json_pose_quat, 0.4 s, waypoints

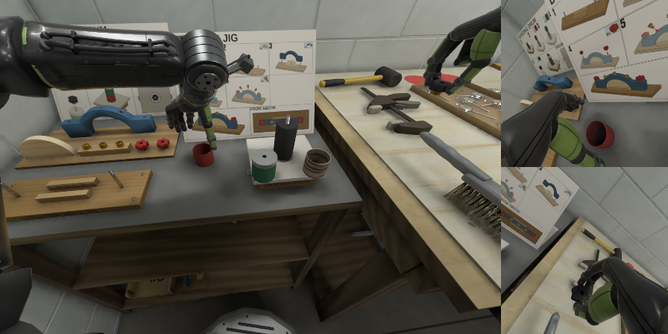R 543 -332 170, -1 -1 -100, 98 22 -1, 27, tips 15 24 124, 24 67 125, 7 65 125, -10 43 55, -22 42 50. L 490 187 37, 1 0 -100, -64 -77 -1, 96, tips 15 12 123, 21 -105 124, 4 -106 125, -13 -106 122, -28 -104 102. Base. Head 7 45. Camera 103 9 320, 71 9 -70, 12 -99 0
{"right": {"position": [0.543, -0.332, 0.170], "rotation": [0.002, -0.625, -0.781, 0.005], "gripper": 0.027, "thumb": [0.015, 0.024, 0.124], "index": [0.024, 0.067, 0.125], "middle": [0.007, 0.065, 0.125], "ring": [-0.010, 0.043, 0.055], "little": [-0.022, 0.042, 0.050]}, "left": {"position": [0.490, 0.187, 0.037], "rotation": [0.003, -0.941, 0.339, -0.004], "gripper": 0.096, "thumb": [0.015, 0.012, 0.123], "index": [0.021, -0.105, 0.124], "middle": [0.004, -0.106, 0.125], "ring": [-0.013, -0.106, 0.122], "little": [-0.028, -0.104, 0.102]}, "base": [0.000, 0.000, 0.000], "head": [0.120, 0.777]}

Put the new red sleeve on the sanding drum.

{"right": {"gripper": 0.012, "thumb": [0.016, 0.039, 0.120], "index": [0.023, 0.058, 0.124], "middle": [0.007, 0.059, 0.123]}, "left": {"position": [0.483, 0.187, -0.007], "rotation": [0.003, -0.941, 0.340, -0.003], "gripper": 0.059, "thumb": [0.015, -0.013, 0.125], "index": [0.021, -0.083, 0.126], "middle": [0.004, -0.085, 0.125], "ring": [-0.012, -0.088, 0.122], "little": [-0.028, -0.092, 0.108]}}
